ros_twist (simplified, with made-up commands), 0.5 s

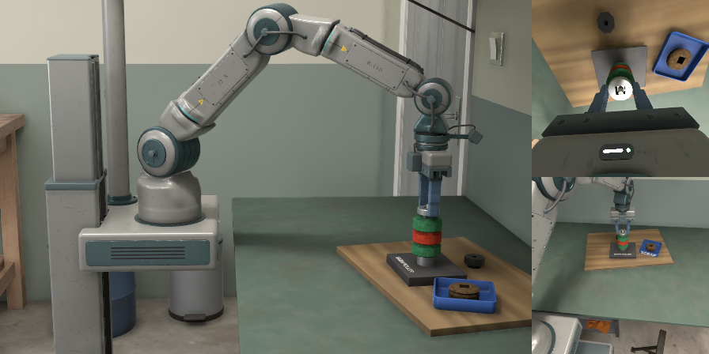R 600 -253 154, 0 0 -100, 9 -100 0, 43. Base. Camera 193 -1747 549, 5 98 -22, 100 -5 0

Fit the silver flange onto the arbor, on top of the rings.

twist: {linear: {x: 0.000, y: 0.000, z: -0.016}, angular: {x: 0.00, y: 0.00, z: 0.00}}
gripper: {position: 0.038}
cmd_vel: {linear: {x: 0.000, y: 0.000}, angular: {z: 0.000}}
